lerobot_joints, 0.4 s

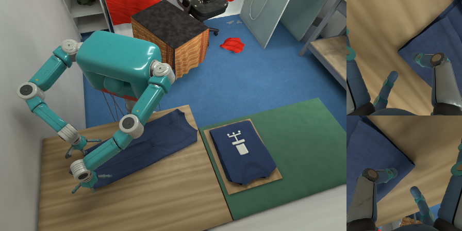R joints 82 30 -82 87 -96 80 26, 466 -74 54, 0 -2 -100, -69 -72 2, 35, tips 0 -24 123, 96 0 109, 0 24 123, -96 0 108. L joints 85 12 -80 32 -92 73 -98, 628 80 56, 12 -2 -99, -70 -71 -7, 36, tips 0 25 123, 96 0 108, 0 -25 123, -96 0 108. Torso joints 413. Base. Camera 682 545 1132, -48 -16 -86, -33 94 0
{"right_j1.pos": 81.6, "right_j2.pos": 30.2, "right_j3.pos": -82.1, "right_j4.pos": 86.6, "right_j5.pos": -95.6, "right_j6.pos": 79.5, "right_j7.pos": 26.4, "right_grip.pos": 28, "right_thumb_x.pos": 0.0, "right_thumb_y.pos": -24.3, "right_thumb_z.pos": 123.0, "right_index_x.pos": 95.8, "right_index_y.pos": 0.0, "right_index_z.pos": 108.7, "right_middle_x.pos": 0.0, "right_middle_y.pos": 24.4, "right_middle_z.pos": 123.1, "right_ring_x.pos": -96.3, "right_ring_y.pos": 0.0, "right_ring_z.pos": 108.3, "left_j1.pos": 85.3, "left_j2.pos": 12.0, "left_j3.pos": -80.3, "left_j4.pos": 32.1, "left_j5.pos": -91.6, "left_j6.pos": 73.0, "left_j7.pos": -98.1, "left_grip.pos": 29, "left_thumb_x.pos": 0.0, "left_thumb_y.pos": 24.6, "left_thumb_z.pos": 122.9, "left_index_x.pos": 96.2, "left_index_y.pos": 0.0, "left_index_z.pos": 108.1, "left_middle_x.pos": 0.0, "left_middle_y.pos": -24.9, "left_middle_z.pos": 123.1, "left_ring_x.pos": -96.1, "left_ring_y.pos": 0.0, "left_ring_z.pos": 108.2, "t1.pos": 412.8, "forward.pos": 0.0, "left.pos": 0.0, "turn_left.pos": 0.0}

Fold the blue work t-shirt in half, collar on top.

{"right_j1.pos": 81.7, "right_j2.pos": 29.8, "right_j3.pos": -82.2, "right_j4.pos": 86.1, "right_j5.pos": -95.9, "right_j6.pos": 79.2, "right_j7.pos": 26.4, "right_grip.pos": 28, "right_thumb_x.pos": 0.0, "right_thumb_y.pos": -24.4, "right_thumb_z.pos": 123.0, "right_index_x.pos": 95.7, "right_index_y.pos": 0.0, "right_index_z.pos": 109.0, "right_middle_x.pos": 0.0, "right_middle_y.pos": 25.1, "right_middle_z.pos": 123.4, "right_ring_x.pos": -96.3, "right_ring_y.pos": 0.0, "right_ring_z.pos": 108.2, "left_j1.pos": 85.1, "left_j2.pos": 12.0, "left_j3.pos": -80.4, "left_j4.pos": 31.6, "left_j5.pos": -91.9, "left_j6.pos": 72.2, "left_j7.pos": -98.6, "left_grip.pos": 29, "left_thumb_x.pos": 0.0, "left_thumb_y.pos": 24.6, "left_thumb_z.pos": 122.9, "left_index_x.pos": 95.9, "left_index_y.pos": 0.0, "left_index_z.pos": 108.3, "left_middle_x.pos": 0.0, "left_middle_y.pos": -25.3, "left_middle_z.pos": 123.0, "left_ring_x.pos": -95.4, "left_ring_y.pos": 0.0, "left_ring_z.pos": 108.8, "t1.pos": 412.8, "forward.pos": 0.0, "left.pos": 0.0, "turn_left.pos": 0.0}
